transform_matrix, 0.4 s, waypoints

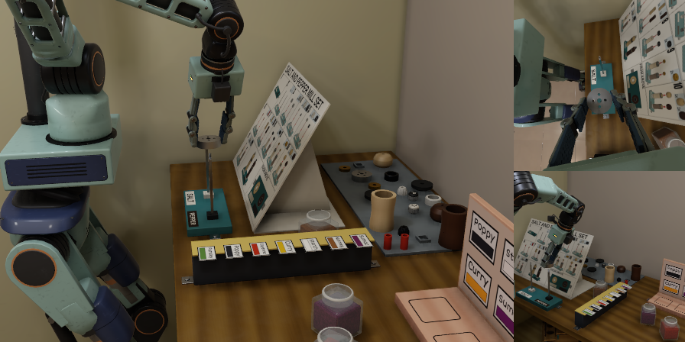R 302 -78 214, -9 42 -90, 98 20 -1, 51. Base. Camera 235 -1287 599, 13 92 -36, 99 -14 -1
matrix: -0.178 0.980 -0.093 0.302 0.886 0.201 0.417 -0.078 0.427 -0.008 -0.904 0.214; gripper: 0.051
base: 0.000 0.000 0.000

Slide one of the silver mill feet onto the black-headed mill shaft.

matrix: -0.179 0.979 -0.093 0.304 0.874 0.201 0.441 -0.083 0.451 -0.002 -0.893 0.110; gripper: 0.047
